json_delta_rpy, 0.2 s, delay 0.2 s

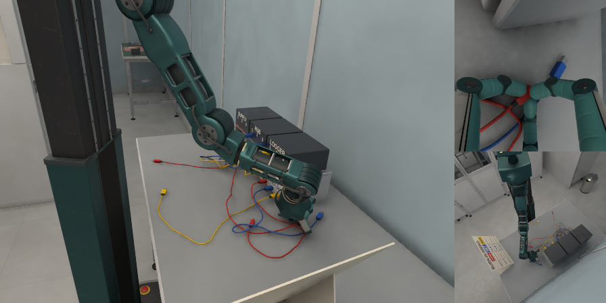R 524 18 8, 44 39 -81, 88 -38 30, 10, tips 0 -15 135, 8 4 133, -14 8 136. Base. Camera 328 -772 596, -6 90 -42, 100 8 3

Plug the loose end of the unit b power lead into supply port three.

{"arm": {"grip": 0.14}}
